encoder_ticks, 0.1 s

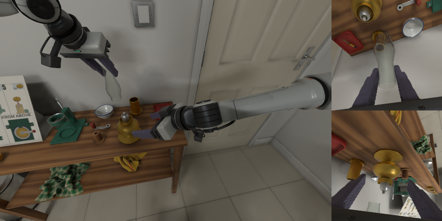R joints 104 33 -115 119 -140 28 -114, 486 54 134, 46 68 -58, -82 57 0, 100. L joints -45 143 59 95 98 -58 47, 615 183 295, 61 -9 -79, 15 99 0, 37. Torso joints 283. Camera 155 -6 482, 76 -5 -65, -6 -100 0
3236,2428,742,3407,456,2369,748,100,1534,3674,2716,3124,3158,1384,2578,37,283

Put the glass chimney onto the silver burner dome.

3236,2428,742,3407,455,2370,748,100,1565,3663,2719,3219,3139,1381,2648,32,283
